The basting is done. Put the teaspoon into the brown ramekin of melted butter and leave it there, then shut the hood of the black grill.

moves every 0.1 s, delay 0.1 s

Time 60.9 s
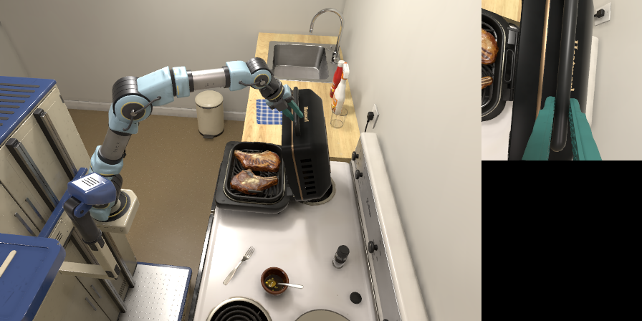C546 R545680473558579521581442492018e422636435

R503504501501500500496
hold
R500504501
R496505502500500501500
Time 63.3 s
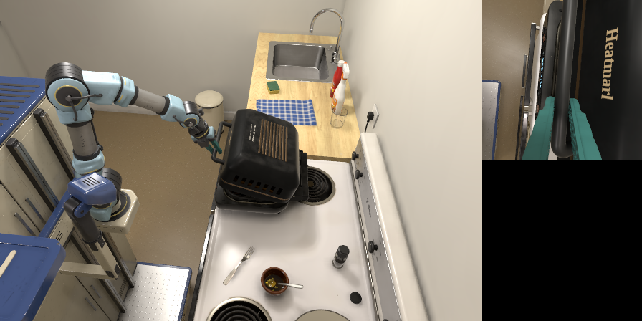C546 R470735480531592524595471490018e383625434

R483542503
R487536503
R491526502
R494517502
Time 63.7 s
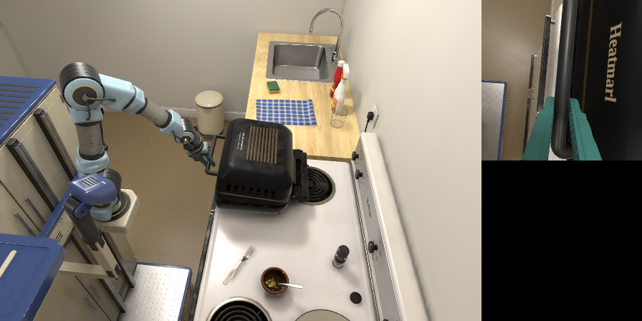C546 R464752481530592525596472491018e392627436

R496509502
R497505502
R498503502
R498503502
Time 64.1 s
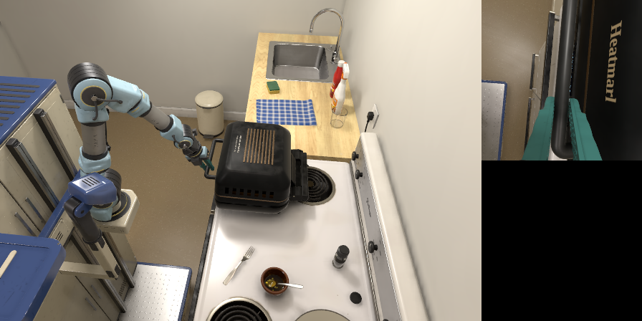C546 R463756481529592524596472491018e396627437

R498502502
R498502502
R498502502
R498503502
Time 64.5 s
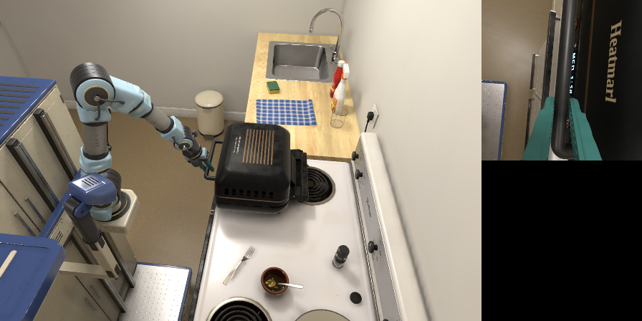C546 R463757481530592525595472491018e397627437

hold
hold
R497502501500500501524
R497501501
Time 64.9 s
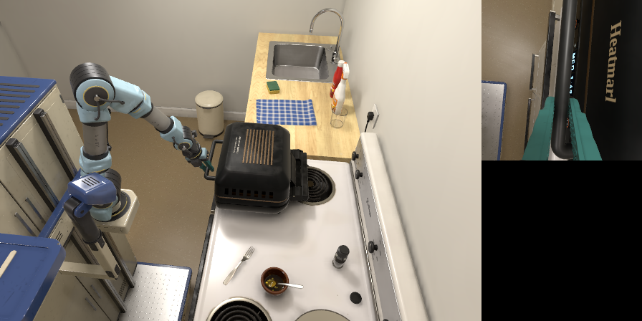C546 R463757481530592525595472491020e396627437

R497500501
R499497500
R499494499
R498492498
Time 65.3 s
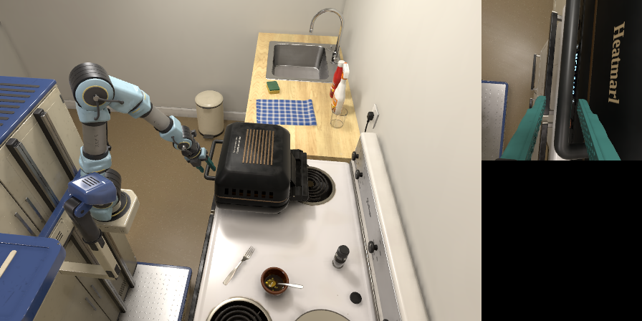C546 R462756481529592525596472491042e395627437

R496488496
R495483495
R492475495
R489468494
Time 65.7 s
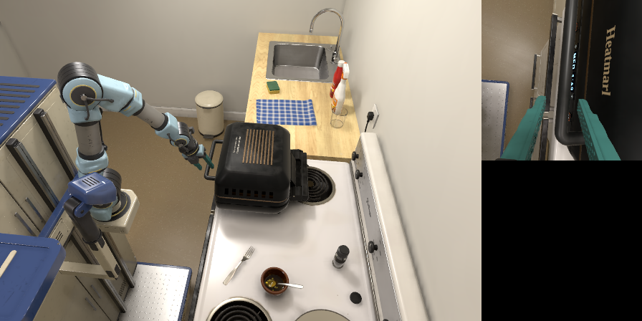C546 R460749479529592525596472491042e385626434

R488463493e453498495
R487461494
R488465494
R490469495
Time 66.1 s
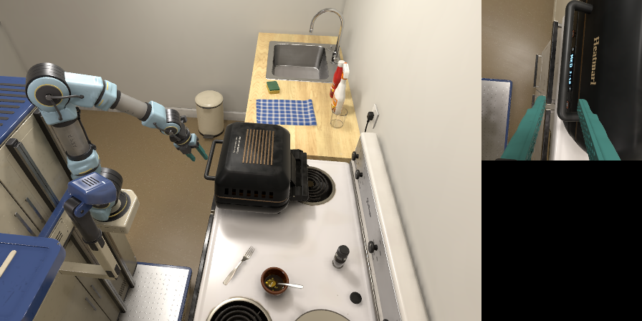C546 R454733477529592525596472491042e365626432

R492476496
R494483497
R497491498
hold
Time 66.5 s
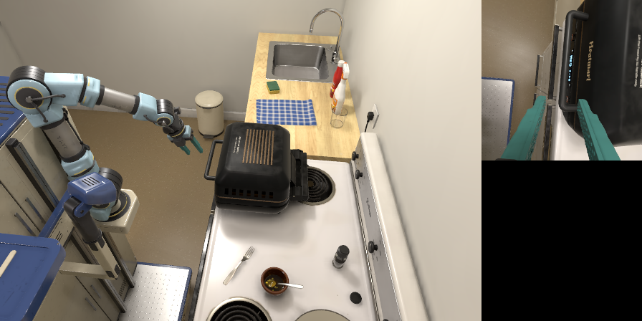C546 R452725475529592525596472491042e357627432

hold
R501500500
hold
hold
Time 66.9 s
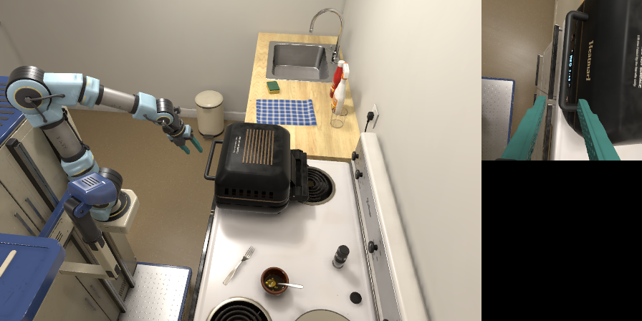C546 R452725475529592525596472491042e357627432

hold
hold
hold
hold
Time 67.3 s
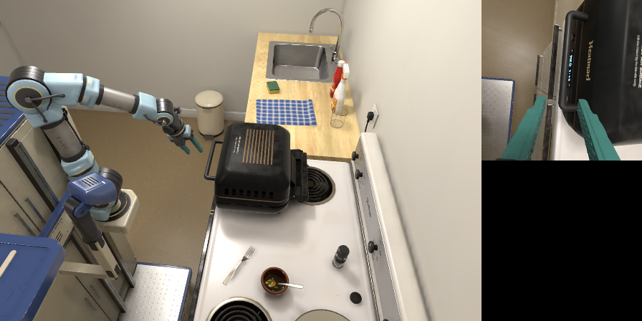C546 R452725475529592525596472491042e357627432

hold
hold
hold
hold
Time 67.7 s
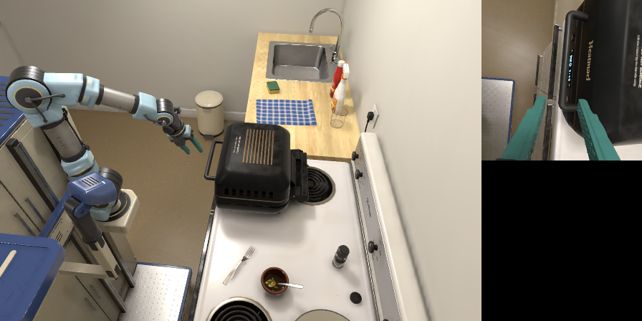C546 R452725475529592525596472491042e357627432

hold
hold
hold
hold
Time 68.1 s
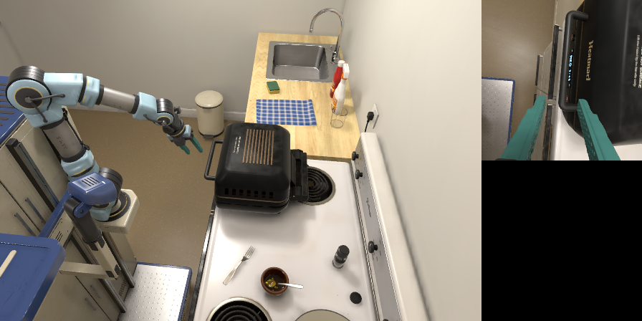C546 R452725475529592525596472491042e357627432

done
